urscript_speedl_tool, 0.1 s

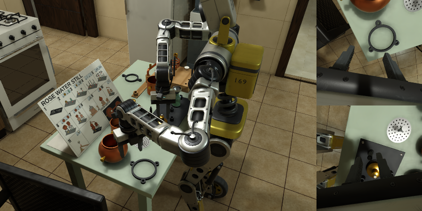R 21 831 970, 2 97 -26, -100 0 -6, 32. L -107 796 722, 0 100 0, 88 0 48, 66. Base. Camera 945, 0 62 78, 100 0 0

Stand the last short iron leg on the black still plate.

speedl(in_tool([-0.118, -0.020, -0.135, -0.03, 0.00, 0.08]), a=5) # right
rq_move(181) # right
speedl(in_tool([0.000, 0.000, 0.000, 0.00, 0.00, 0.00]), a=5) # left
rq_move(103) # left
set_base([0.000, 0.000, 0.00])
